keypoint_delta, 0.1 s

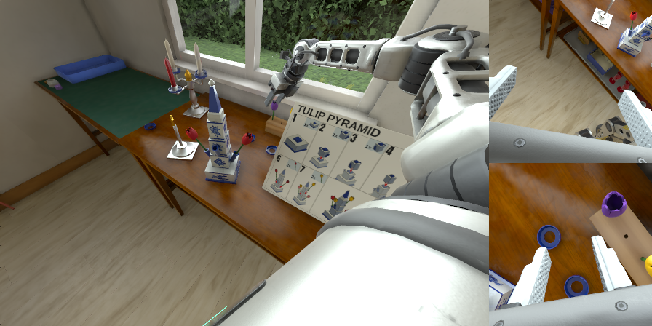R 112 329 623, -31 89 33, 85 11 52, 45. L -431 23 -99, 0 68 73, 99 -7 7, 110. Base. Head -33 48. Camera 513, 0 74 67, 100 0 0

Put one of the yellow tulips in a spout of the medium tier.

R553503507506506490499499502 L500500500 B500500500
